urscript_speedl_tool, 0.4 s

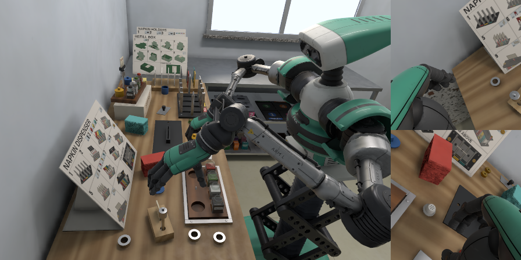R 55 669 972, 0 100 0, -100 0 -8, 32, tips 15 23 124, 24 71 126, 6 70 125, -10 40 66, -21 39 60. L -10 448 470, 0 100 1, 100 0 8, 96, tips 15 12 123, 21 -106 124, 4 -106 125, -13 -107 122, -28 -104 102. Base. Camera 751, 4 53 85, 100 -7 0

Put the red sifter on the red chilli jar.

speedl(in_tool([-0.152, 0.025, 0.063, 0.00, 0.00, 0.00]), a=5) # right
rq_move(167) # right
set_thumb([0.000, 0.000, 0.000]) # right
set_index([0.000, 0.000, 0.000]) # right
set_middle([0.000, 0.000, 0.000]) # right
set_ring([0.000, 0.000, 0.000]) # right
set_little([0.000, 0.000, 0.000]) # right
speedl(in_tool([0.000, 0.000, 0.000, 0.00, 0.00, 0.00]), a=5) # left
rq_move(0) # left
set_thumb([0.000, 0.000, 0.000]) # left
set_index([0.000, 0.000, 0.000]) # left
set_middle([0.000, 0.000, 0.000]) # left
set_ring([0.000, 0.000, 0.000]) # left
set_little([0.000, 0.000, 0.000]) # left
set_base([0.000, 0.000, 0.000])
